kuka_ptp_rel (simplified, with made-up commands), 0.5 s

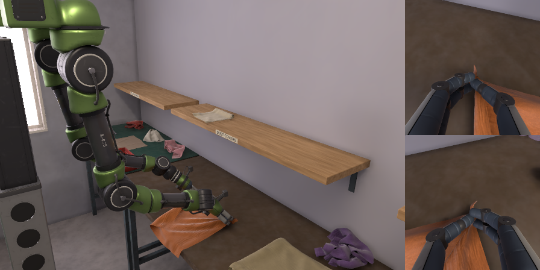R joints 1 2 71 57 -41 49, 610 -183 824, 66 -12 -74, -17 -98 0, 0, tips 0 -6 143, 12 4 144, -12 7 146. L joints -14 4 68 50 -30 63, 613 87 824, 66 11 -74, 17 -98 0, 0, tips 0 5 146, 12 -4 146, -12 -6 148. Torso joints 758. Base. Camera -125 -1083 1607, 52 79 -33, 83 -55 0

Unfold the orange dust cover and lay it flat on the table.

R: PTP_REL {A1 -0.26, A2 8.47, A3 -14.69, A4 10.74, A5 4.75, A6 -13.95}
R: GRIP(0.3)
L: PTP_REL {A1 0.79, A2 8.89, A3 -16.01, A4 17.19, A5 5.02, A6 -21.21}
